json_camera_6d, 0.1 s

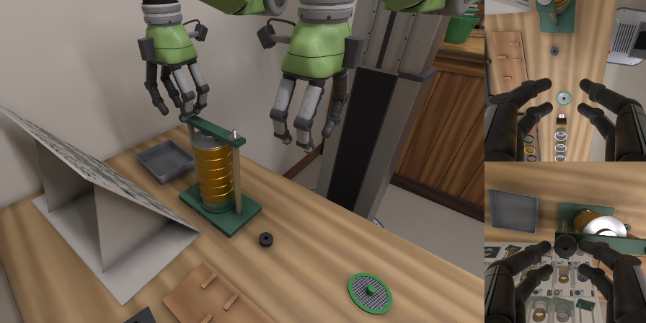R -122 -105 509, 3 79 61, 81 34 -48, 35, tips 18 -25 146, 18 25 146, -18 25 146, -18 -25 146. L 97 -43 384, 3 80 60, 67 -46 58, 35, tips 19 25 147, 18 -26 147, -18 -25 146, -18 26 146. Camera 464, -3 -80 -60
{"right": {"position": [-0.122, -0.105, 0.509], "rotation": [0.586, -0.503, 0.635, 0.810, 0.339, -0.479], "gripper": 0.035, "thumb": [0.018, -0.025, 0.146], "index": [0.018, 0.025, 0.146], "middle": [-0.018, 0.025, 0.146], "ring": [-0.018, -0.025, 0.146]}, "left": {"position": [0.097, -0.043, 0.384], "rotation": [-0.738, -0.389, 0.552, 0.675, -0.460, 0.577], "gripper": 0.035, "thumb": [0.019, 0.025, 0.147], "index": [0.018, -0.026, 0.147], "middle": [-0.018, -0.025, 0.146], "ring": [-0.018, 0.026, 0.146]}}

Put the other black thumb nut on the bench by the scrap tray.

{"right": {"position": [-0.127, -0.109, 0.515], "rotation": [0.920, -0.259, 0.295, 0.392, 0.551, -0.737], "gripper": 0.035, "thumb": [0.018, -0.026, 0.146], "index": [0.018, 0.025, 0.146], "middle": [-0.018, 0.026, 0.146], "ring": [-0.018, -0.026, 0.146]}, "left": {"position": [0.097, -0.043, 0.384], "rotation": [-0.738, -0.389, 0.552, 0.675, -0.460, 0.577], "gripper": 0.035, "thumb": [0.019, 0.026, 0.147], "index": [0.018, -0.026, 0.147], "middle": [-0.018, -0.025, 0.146], "ring": [-0.018, 0.026, 0.146]}}
